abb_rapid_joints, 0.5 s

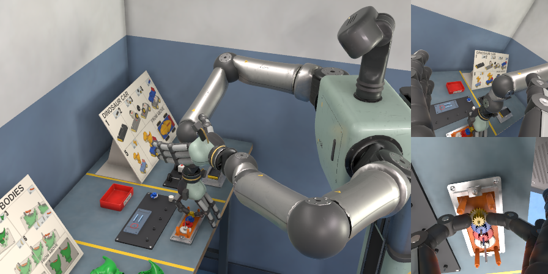R joints 90 41 -115 104 -65 -6 -3, 480 -222 28, -2 0 -100, -90 43 2, 17, tips 0 -19 129, 23 87 141, 0 16 131, -23 86 140. L joints 116 51 -124 137 15 -26 -157, 515 -35 445, 57 -82 -7, -76 -56 33, 126, tips 0 76 145, 23 -74 147, 0 -74 147, -23 -74 147. Torso joints 763. Camera 527 1134 1118, -5 -86 -50, -100 5 2
T_ROB_R: MoveAbsJ [89.5,40.7,-115.5,103.8,-65.2,-5.6,-2.8], vmax, fine, tool0;
T_ROB_R: g_MoveTo 16.7;
T_ROB_R: Set_thumb [0.0,-18.9,128.8];
T_ROB_R: Set_index [23.0,86.7,140.5];
T_ROB_R: Set_middle [0.0,15.5,130.6];
T_ROB_R: Set_ring [-23.0,86.5,140.4];
T_ROB_L: MoveAbsJ [115.8,50.8,-123.7,136.8,15.2,-26.3,-157.0], vmax, fine, tool0;
T_ROB_L: g_MoveTo 126.1;
T_ROB_L: Set_thumb [0.0,75.7,144.9];
T_ROB_L: Set_index [23.0,-74.1,146.5];
T_ROB_L: Set_middle [0.0,-74.1,146.5];
T_ROB_L: Set_ring [-23.0,-74.1,146.5];
Set_torso [762.9];

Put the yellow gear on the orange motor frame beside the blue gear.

T_ROB_R: MoveAbsJ [89.5,40.8,-115.4,103.8,-65.2,-5.6,-2.8], vmax, fine, tool0;
T_ROB_R: g_MoveTo 24.0;
T_ROB_R: Set_thumb [0.0,-21.6,128.9];
T_ROB_R: Set_index [23.0,95.7,135.0];
T_ROB_R: Set_middle [0.0,19.7,130.7];
T_ROB_R: Set_ring [-23.0,95.0,134.9];
